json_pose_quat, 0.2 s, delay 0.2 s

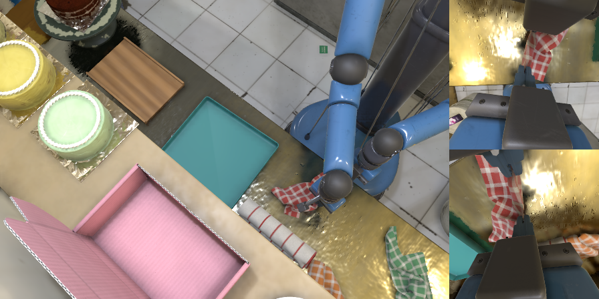R 530 87 888, 0 0 -100, 14 99 0, 2. L 432 102 892, 41 -6 -91, -14 -99 0, 3. Base. Camera 863 78 2078, -20 -26 -94, -69 73 -5
{"right": {"position": [0.530, 0.087, 0.888], "rotation": [0.001, -0.070, -0.998, 0.002], "gripper": 0.002}, "left": {"position": [0.432, 0.102, 0.892], "rotation": [0.016, 0.975, -0.070, 0.211], "gripper": 0.003}, "base": [0.000, 0.000, 0.000]}

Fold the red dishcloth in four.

{"right": {"position": [0.529, 0.112, 0.866], "rotation": [0.001, -0.061, -0.998, 0.003], "gripper": 0.005}, "left": {"position": [0.430, 0.124, 0.870], "rotation": [0.015, 0.975, -0.062, 0.211], "gripper": 0.006}}
